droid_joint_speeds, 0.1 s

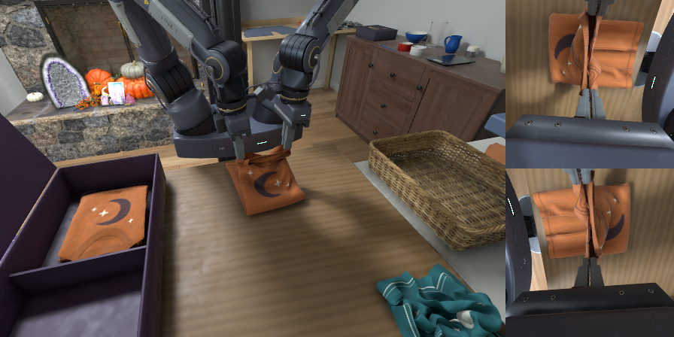R joints -22 26 9 115 -23 50 -47, 362 -47 124, 0 7 -100, 100 7 0, 2. L joints 5 26 37 119 -36 54 -31, 352 82 124, 0 -7 -100, -100 -7 0, 3. Torso joints 462. Base. Camera 888 -129 485, -77 17 -61, 23 97 -3

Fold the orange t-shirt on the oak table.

[-0.06, 0.00, -0.03, 0.25, -0.07, -0.23, 0.15, 1.00, -0.07, 0.01, -0.05, 0.24, -0.10, -0.20, 0.20, 1.00, 0.000, 0.000, 0.000, 0.00]
